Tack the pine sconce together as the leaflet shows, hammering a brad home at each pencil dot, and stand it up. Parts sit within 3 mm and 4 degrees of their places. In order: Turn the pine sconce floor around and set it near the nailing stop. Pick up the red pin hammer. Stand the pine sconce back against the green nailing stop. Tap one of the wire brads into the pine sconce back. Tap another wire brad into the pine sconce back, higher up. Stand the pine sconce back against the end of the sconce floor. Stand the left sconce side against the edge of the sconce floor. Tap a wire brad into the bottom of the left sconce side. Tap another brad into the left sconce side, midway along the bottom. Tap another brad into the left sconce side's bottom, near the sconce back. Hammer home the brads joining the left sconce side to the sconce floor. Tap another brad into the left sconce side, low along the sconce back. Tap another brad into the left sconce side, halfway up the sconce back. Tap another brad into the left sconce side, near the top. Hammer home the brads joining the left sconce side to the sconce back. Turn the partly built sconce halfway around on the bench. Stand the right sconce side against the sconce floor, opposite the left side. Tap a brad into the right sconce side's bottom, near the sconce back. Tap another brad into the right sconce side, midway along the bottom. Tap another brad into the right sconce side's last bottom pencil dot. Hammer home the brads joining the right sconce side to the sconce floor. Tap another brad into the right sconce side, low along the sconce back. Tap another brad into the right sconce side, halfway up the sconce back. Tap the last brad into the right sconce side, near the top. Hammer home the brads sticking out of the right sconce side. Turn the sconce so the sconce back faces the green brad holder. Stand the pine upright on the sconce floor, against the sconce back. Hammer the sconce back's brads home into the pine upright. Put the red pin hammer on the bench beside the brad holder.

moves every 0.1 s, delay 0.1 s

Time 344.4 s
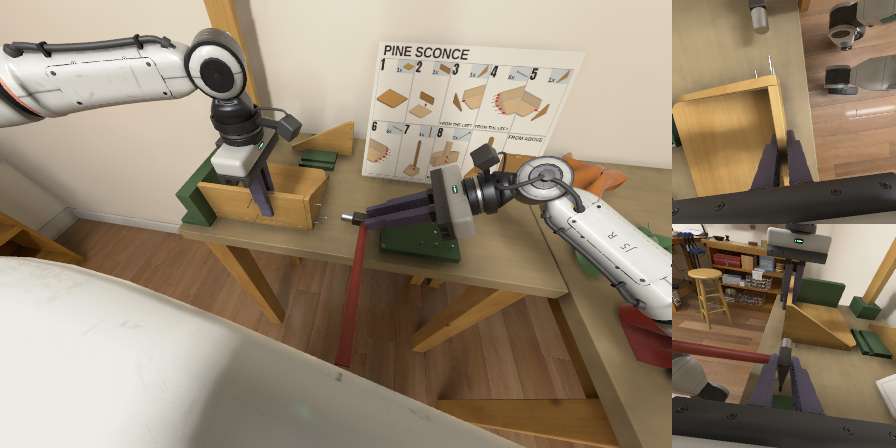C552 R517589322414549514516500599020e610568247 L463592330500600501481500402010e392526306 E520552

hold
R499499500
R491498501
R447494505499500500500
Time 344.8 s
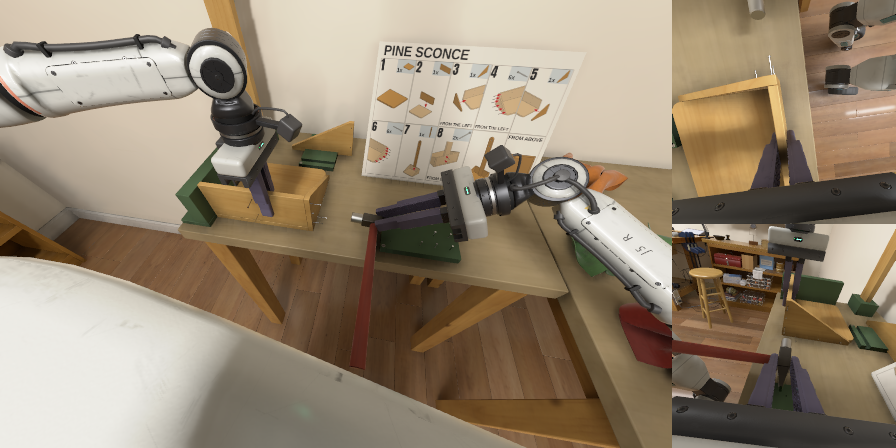C552 R520589321414549514516500599020e611568246 L463592330500600501481500402010e392526306 E520552

R413491508
R459495503
R529500497e516497485
R551507495
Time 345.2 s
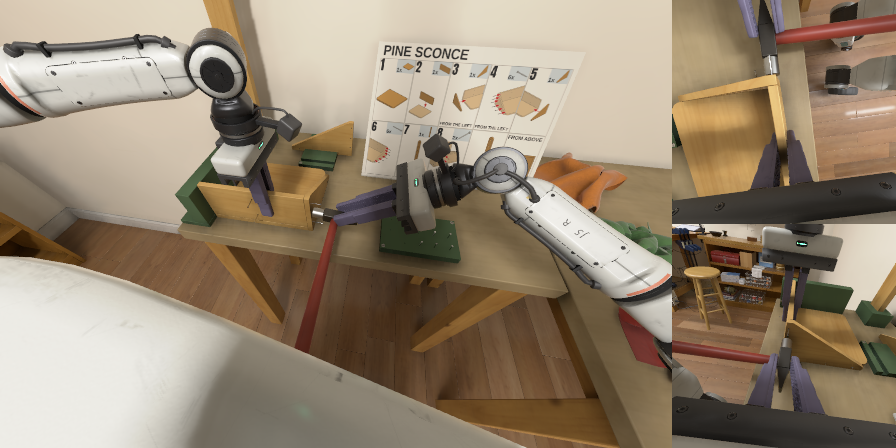C552 R500586323415551514516500599021e603567256 L463592330500600501482500402010e392526306 E520552

R553505496 L498502500
R531503497
R510500499
hold
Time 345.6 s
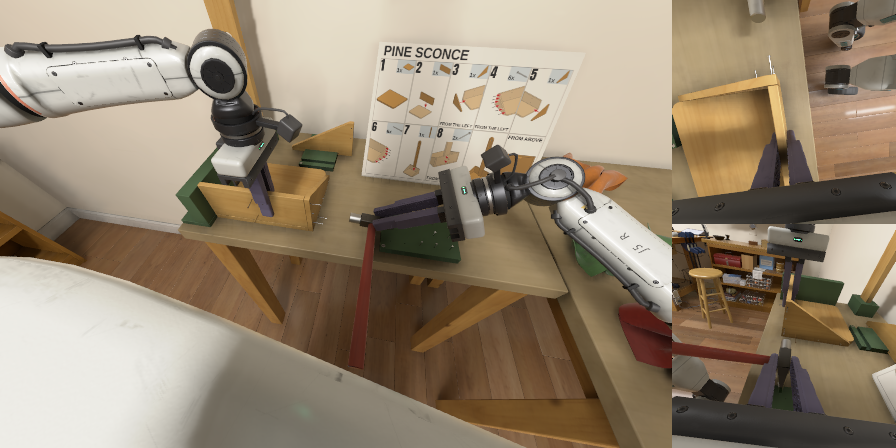C552 R519589322414549514516500599020e611568246 L463592330500600500481500402010e392526306 E520552

hold
R508500508
R514501518
R508502534
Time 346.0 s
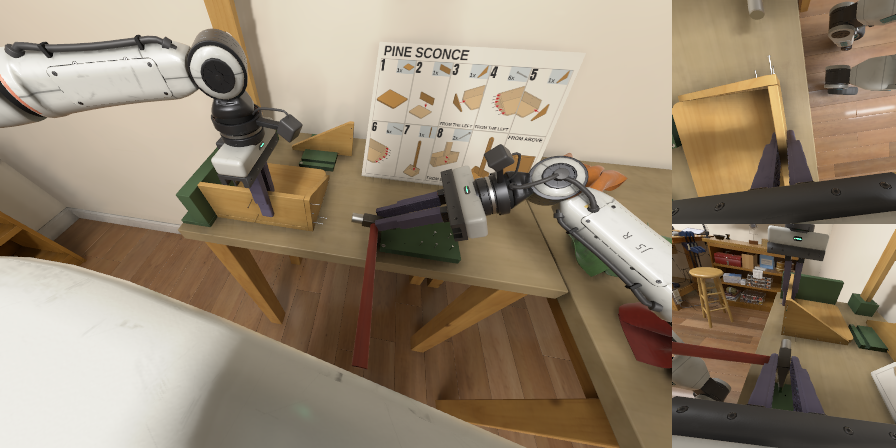C552 R521589323414550514516500599020e611567247 L463592330500600500481500402010e392526306 E520552

R498503549500501500500
R493504556
R493503553
R495502532
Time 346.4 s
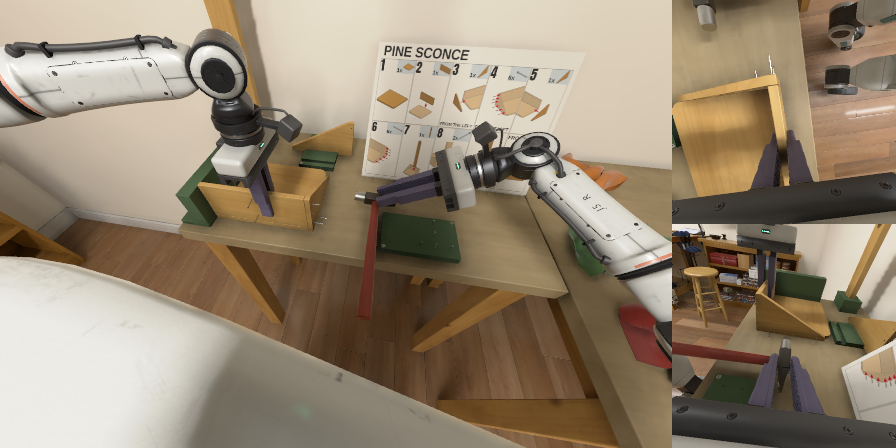C552 R522591342414549513515500599020e599565261 L463592330500600500481500402010e392526306 E520552

hold
R500500501
hold
R499501500
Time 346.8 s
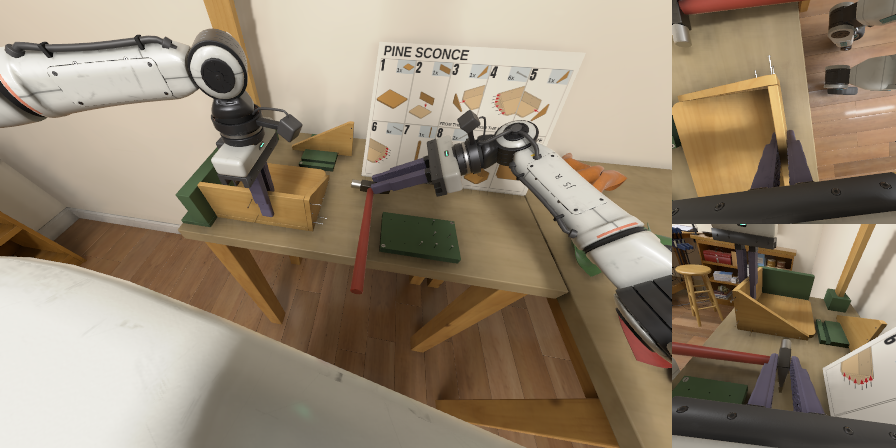C552 R521591350414550515516499599020e593562267 L463592330500600500481500402010e392526306 E520552

R499510500
R499519500
R499518501
R499511501500500500510
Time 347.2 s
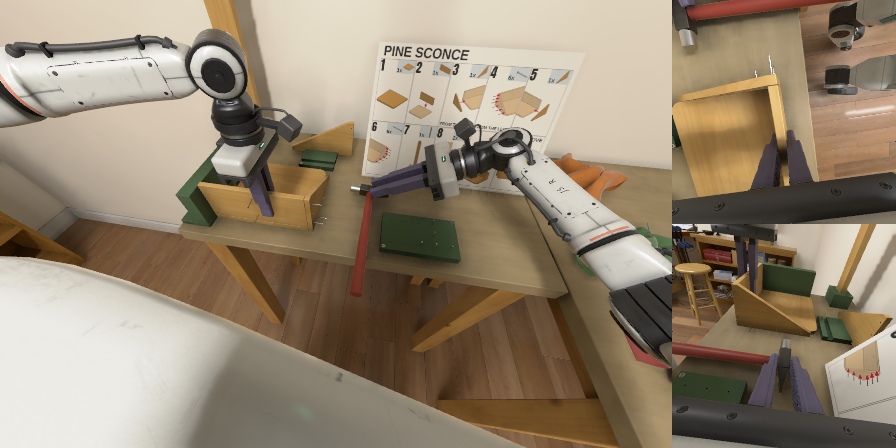C552 R521596350414549514516500599020e591564266 L463592330500600500481500402010e392526306 E520552

R500506500
hold
hold
hold
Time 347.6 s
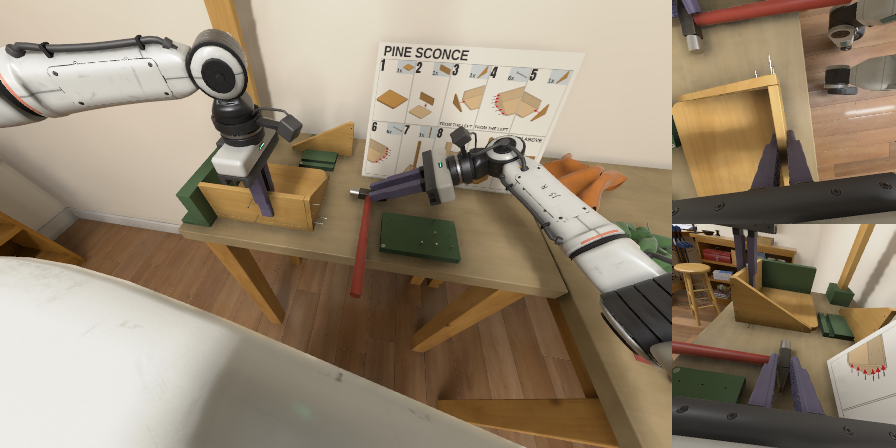C552 R520598351414549514516500599026e591565267 L463592330500600500481500402010e392526306 E520552

R500500500
hold
hold
R503498500
R505498499
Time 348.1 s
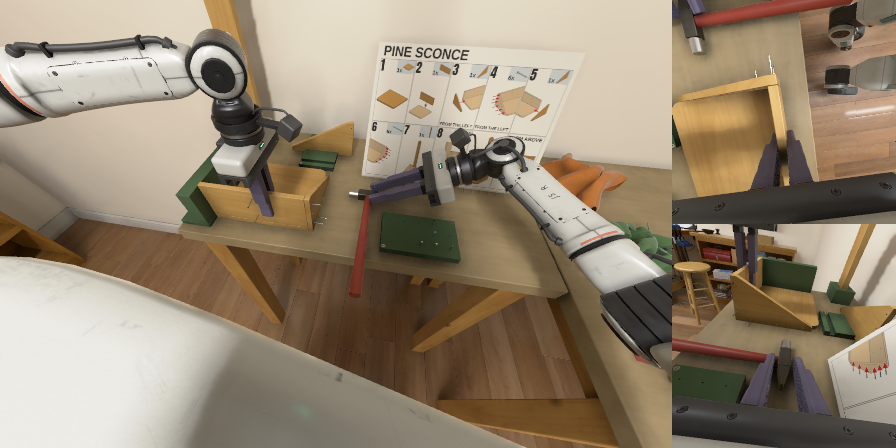C552 R521599350414549514516500599030e591565266 L463592330500600500481500402010e392526306 E520552

R506501500
R505505501
R501506502499501500500
R497504502
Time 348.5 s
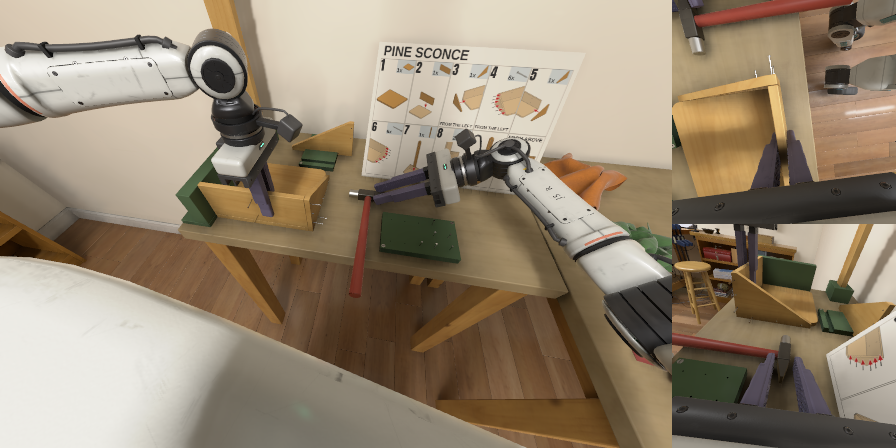C552 R523600350414549514516500599030e591565266 L463592330500600500481500402010e392526306 E520552

R495502502500502500500
R495501501
R497501500
hold
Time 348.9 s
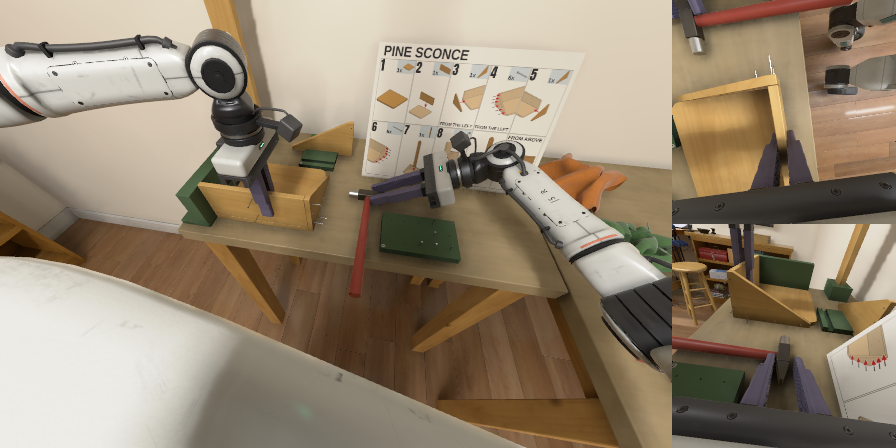C552 R521600351415549516519500598030e591566266 L463592330500600500481500402010e392526306 E520552

hold
R500500501500500500469
hold
R499500500
R499500500
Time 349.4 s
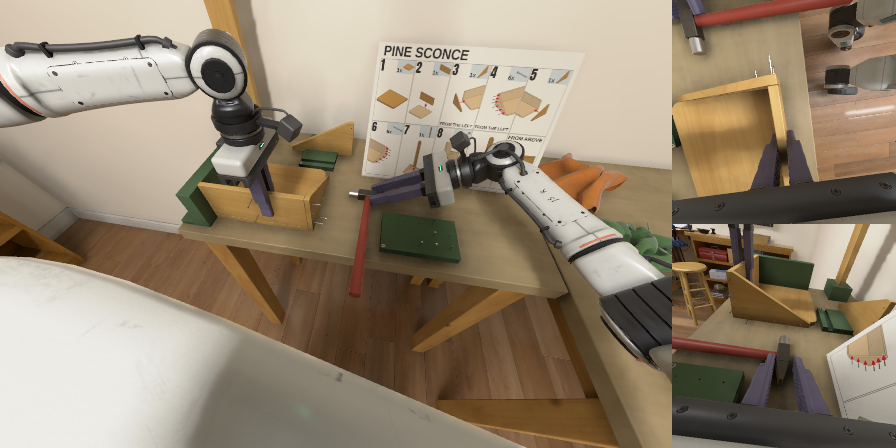C552 R521600351414549516519500598021e591566266 L463592330500600500481500402010e392526306 E520552

hold
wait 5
R500498500
R500494500
R500488500
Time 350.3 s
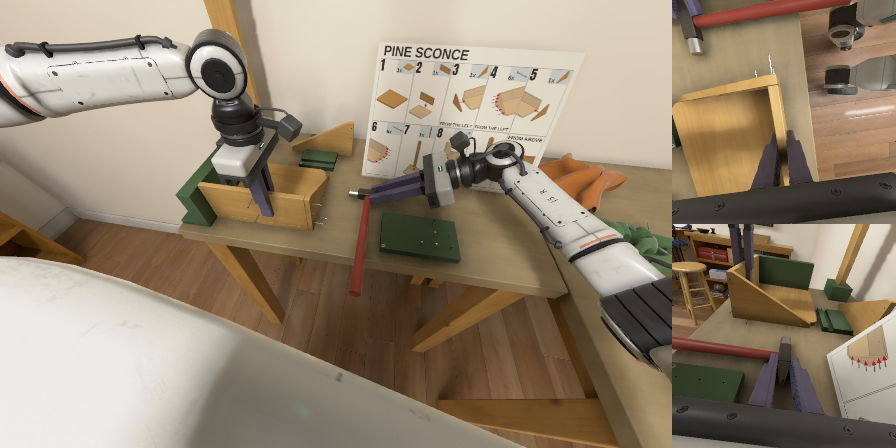C552 R521600351415549516519500598020e591566266 L463592330500600500481500402010e392526306 E520552

R499485500
R499489500
hold
hold
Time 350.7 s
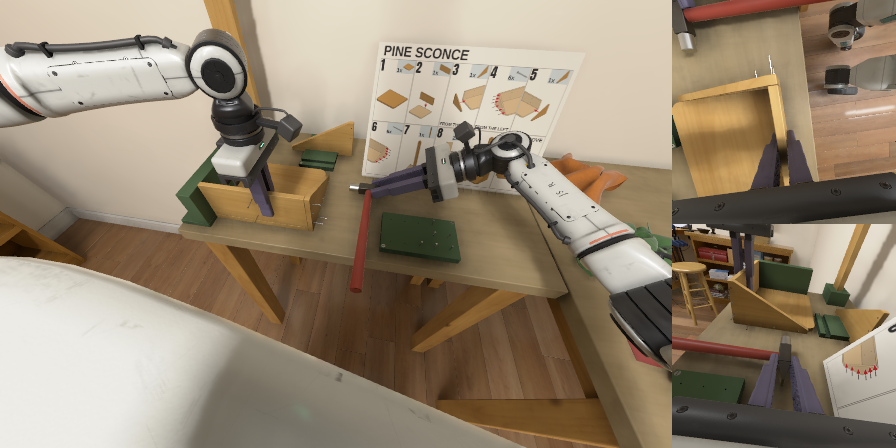C552 R521596351415550516519499598020e592564266 L463592330500600500481500402010e392526306 E520552

hold
R499494484499501501500
R498489467
R499490456
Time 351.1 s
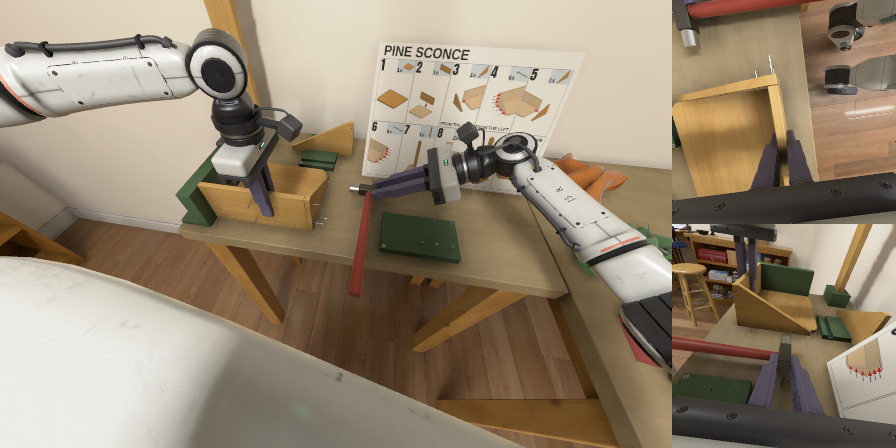C552 R521594346415550518520499598020e595565263 L463592330500600500481500402010e392526306 E520552

R498493453
R498495452
R498495455
R499496471
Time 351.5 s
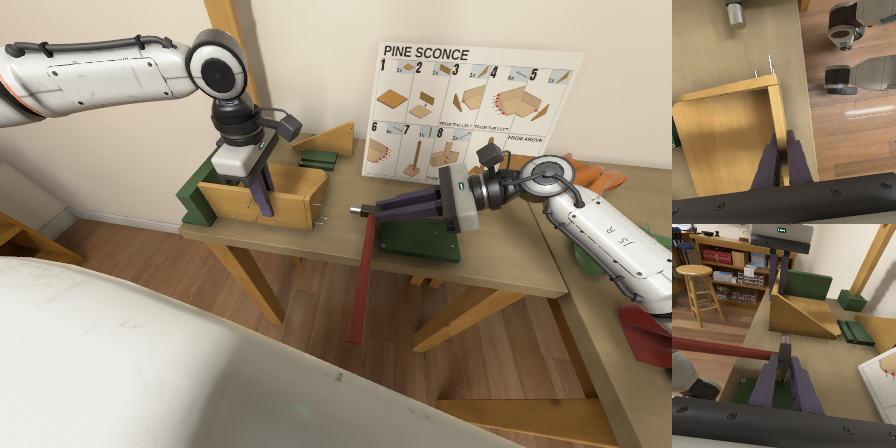C552 R521591326415549518520499598020e609568249 L463592330500600500481500402010e392526306 E520552

R491497491
R447494505498500500500
R412491509
R459495502
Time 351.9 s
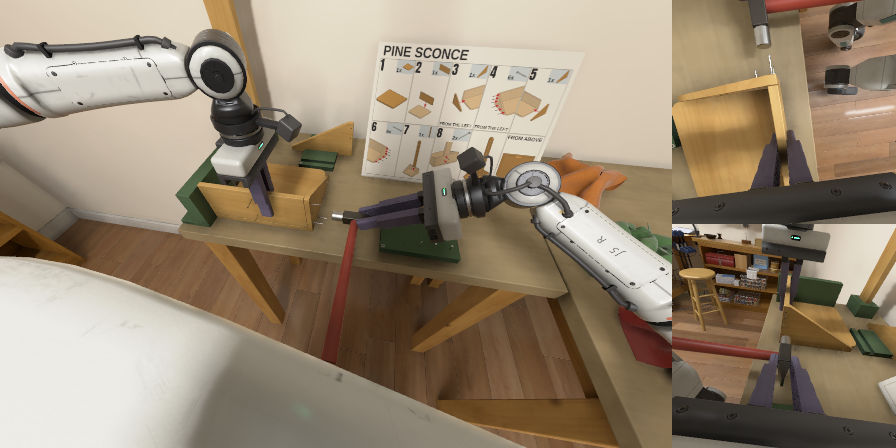C552 R505589323415550517520500598020e608569249 L463592330500600500481500402010e392526306 E520552

R528500497
R552506495
R553505495
R530503497
